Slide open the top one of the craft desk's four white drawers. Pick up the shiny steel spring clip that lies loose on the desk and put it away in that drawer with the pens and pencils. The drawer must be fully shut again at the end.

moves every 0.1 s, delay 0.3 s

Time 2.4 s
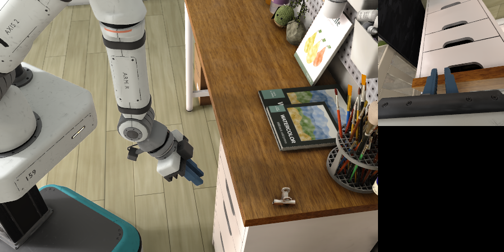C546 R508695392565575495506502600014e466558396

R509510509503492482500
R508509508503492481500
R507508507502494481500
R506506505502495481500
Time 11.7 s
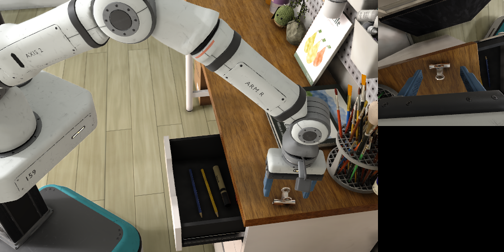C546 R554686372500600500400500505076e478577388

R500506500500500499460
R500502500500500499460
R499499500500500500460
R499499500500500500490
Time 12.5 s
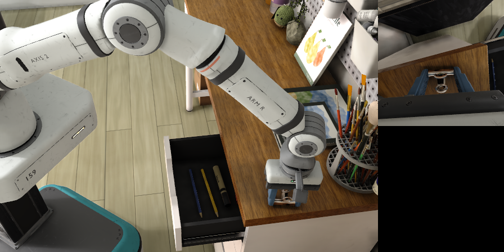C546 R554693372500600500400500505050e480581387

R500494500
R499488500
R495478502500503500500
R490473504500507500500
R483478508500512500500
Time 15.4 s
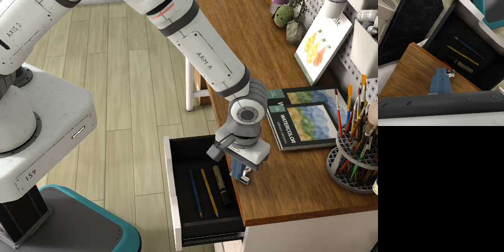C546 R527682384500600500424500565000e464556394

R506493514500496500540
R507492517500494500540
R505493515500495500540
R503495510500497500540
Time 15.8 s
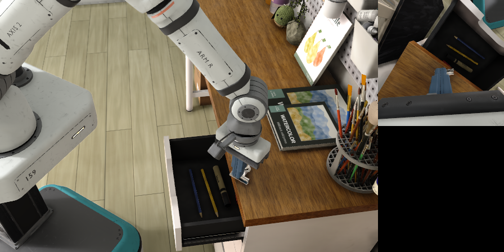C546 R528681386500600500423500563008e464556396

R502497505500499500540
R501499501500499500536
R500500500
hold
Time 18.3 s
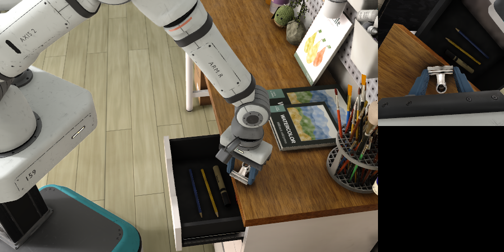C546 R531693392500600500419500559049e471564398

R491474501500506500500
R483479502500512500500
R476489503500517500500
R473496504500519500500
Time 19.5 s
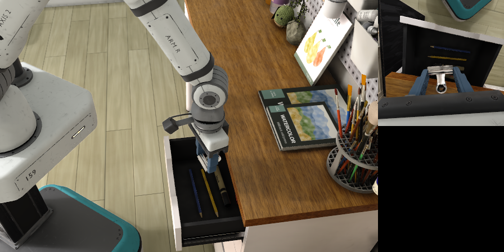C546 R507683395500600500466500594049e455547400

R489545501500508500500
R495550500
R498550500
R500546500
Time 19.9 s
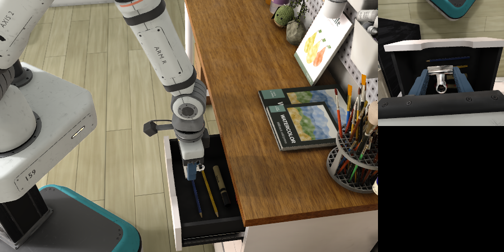C546 R499697397500600500485500599049e461553400

R500542500
R500533500
R500524500
R500516500
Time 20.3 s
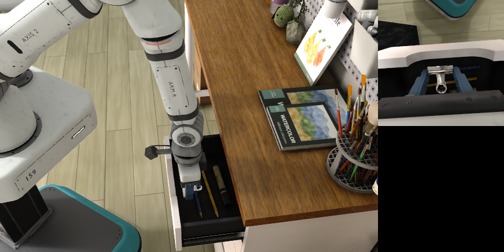C546 R498717397500600500485500599049e474569399

R500511500
R500506500
hold
hold
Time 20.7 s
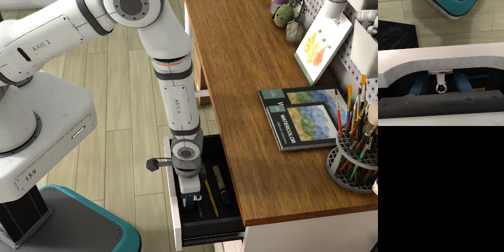C546 R498726397500600500485500599049e478576398

hold
R500500500500500500517
hold
hold
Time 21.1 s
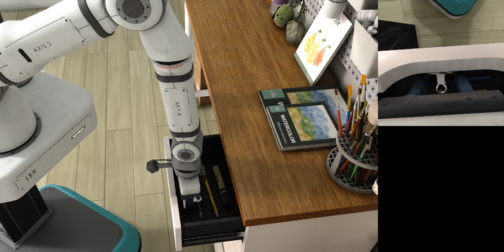C546 R498726397500600500485500599049e479576398

hold
hold
R500496500
R500492500
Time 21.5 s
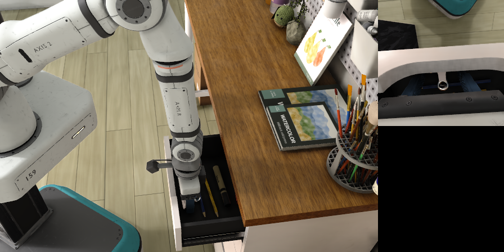C546 R498726397500600500485500599066e479576398

R500484500
R499475500
R500464500
R500456500
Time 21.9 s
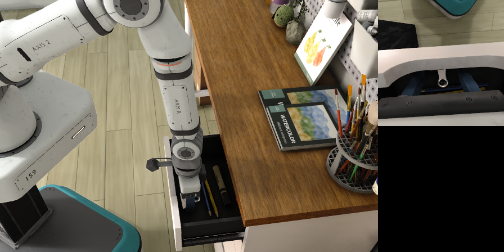C546 R498721397500600500485500599066e477573398

R493456500
R482460500500500499500
R469474499500500497500
R459490498500500496500
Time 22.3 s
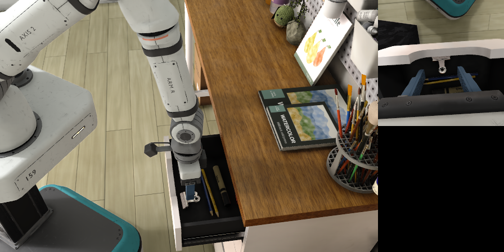C546 R497705397501600500485500599066e467559399

R464512499499500496500
R478530500
R493537501500500499500
R503534501
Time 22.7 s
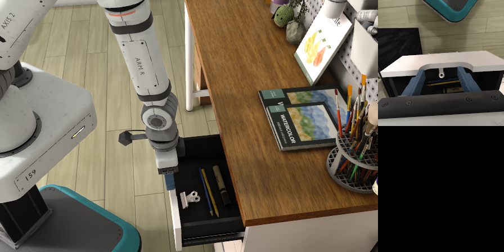C546 R483700396506600500485501599066e459551399

R506524501
R506515501
R504507501
hold
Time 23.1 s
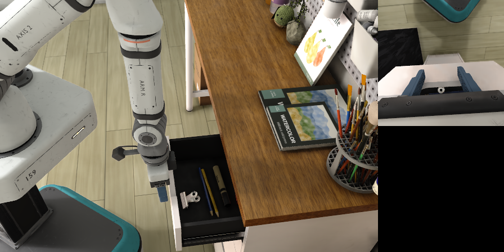C546 R482714397507600500485501599066e470563398

hold
hold
R501500500
R503500500500500499500
R505500500500500497500
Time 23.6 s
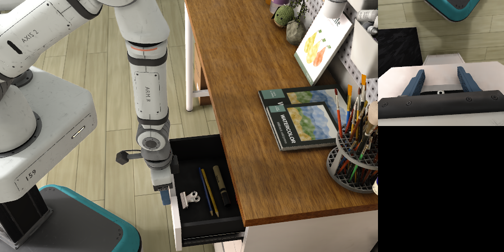C546 R483716397507600500485501599066e471565398

R507500501500500495500
R511500501499500494500
R514500501499500493500
R517500502500500491500
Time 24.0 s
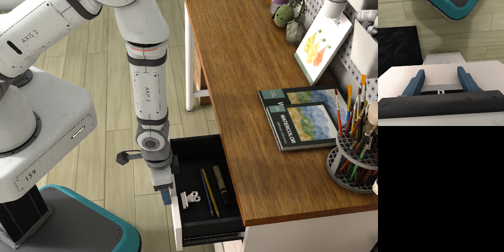C546 R485716397511599499486502599066e472565398

R518500502500500489500
R521500502499500488500
R523500503499500487500
R526500503500500484500
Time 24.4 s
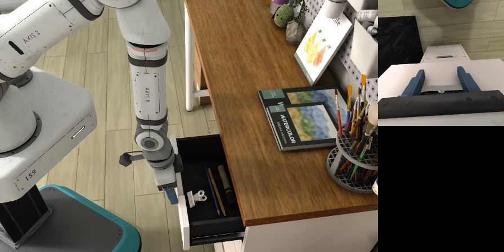C546 R491717398524597499487505599066e473567399

R528501503500501483500
R530502504501502482500
R531502504501501481500
R530502504502500481500
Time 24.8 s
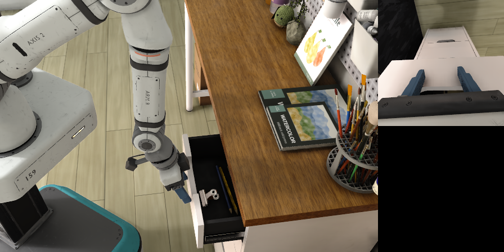C546 R500717399542591498488508599066e476571400

R529501504503500481500
R527501505504499483500
R524501505505499485500
R522501504504498489500
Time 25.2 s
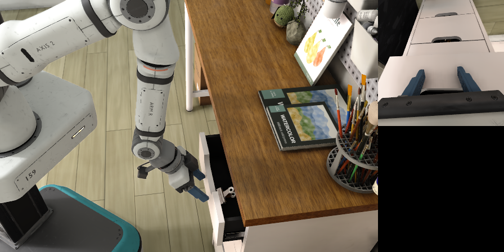C546 R513718401565576500491508599066e481580401

R519500503502498492500
R517500503501499494500
R514500503502500496500
R512500502502500497500
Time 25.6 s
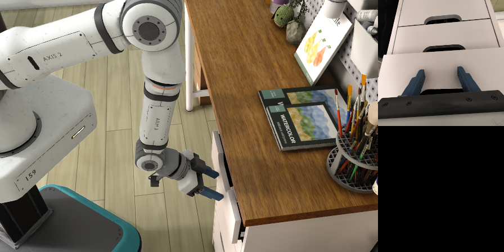C546 R522718402577564506489504599065e484588399

R509500501501500498500
R506500501500500498500
R504500501500500499500
hold
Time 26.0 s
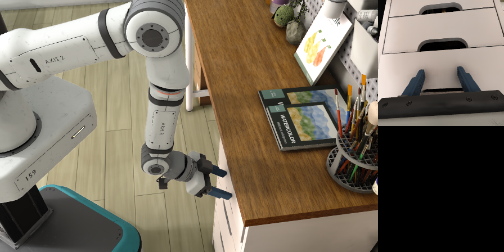C546 R527718403580559507489503599066e485590399

R502500500
hold
hold
R503500500
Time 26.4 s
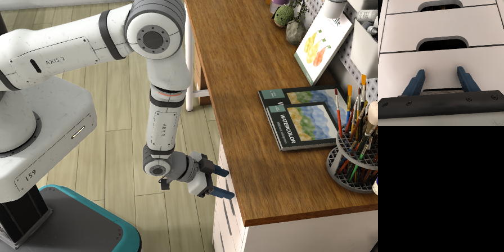C546 R527718403581559508488503599065e485591399

R505500501
hold
hold
hold
R501500500
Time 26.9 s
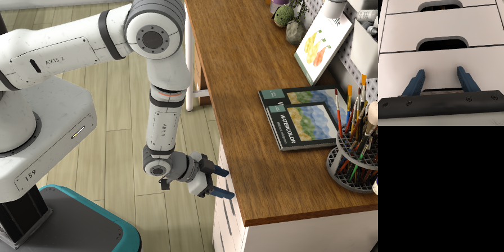C546 R527718403580559508488503599065e485591398

R497499499499501501540
R487496497499502503540
R476492496499502504540
R470486495498502505540
R469480494497502506535
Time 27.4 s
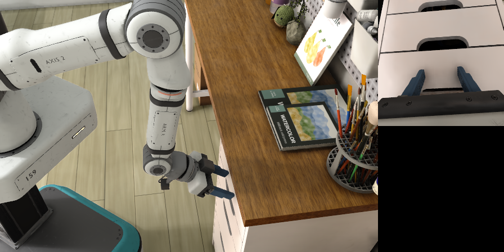C546 R524717402579561507489503599071e485589399

R472479495498502506500
R477483496498501505500
R484488497499501504500
R490493498
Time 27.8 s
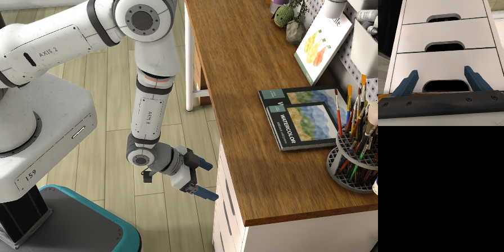C546 R513710401575567503491505599102e480579398

R496497499499500501500
R499499500
R500499501500500500500
hold
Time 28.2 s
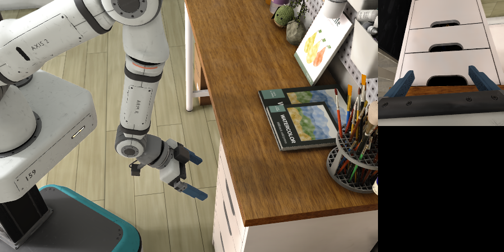C546 R508706400572569501492507599110e477574398

hold
hold
hold
hold
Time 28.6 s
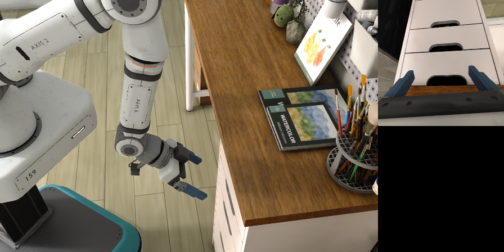C546 R508706400572569501492506599110e477573399

hold
hold
hold
hold
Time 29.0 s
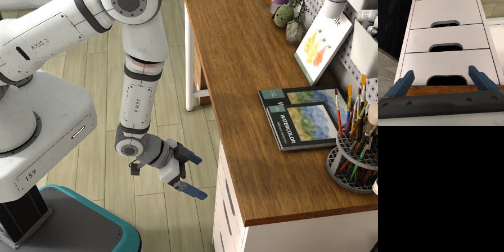C546 R508706400572569501492506599110e477573399

hold
hold
hold
hold
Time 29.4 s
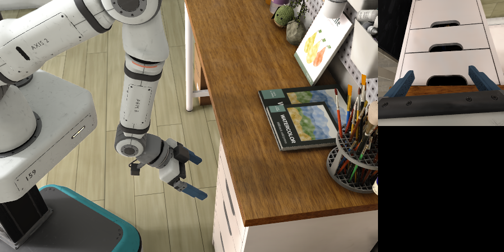C546 R508706400572569501492506599110e477573399

done
